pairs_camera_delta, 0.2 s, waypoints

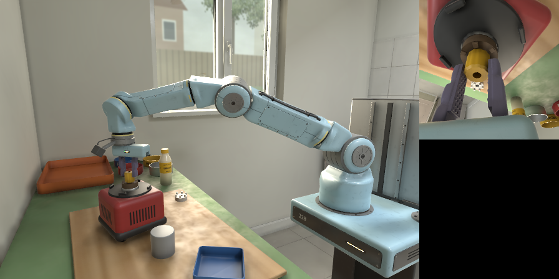R -258 99 782, 0 98 18, -97 -4 24, 27. Base. Camera 1277, -1 -98 -18

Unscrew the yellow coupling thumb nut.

position x=+0 y=+2 z=-5 rotation rx=-0.2 ry=-27.6 rz=-4.8 grip=-26 | base forward=+0 left=+0 turn_left=+0.0
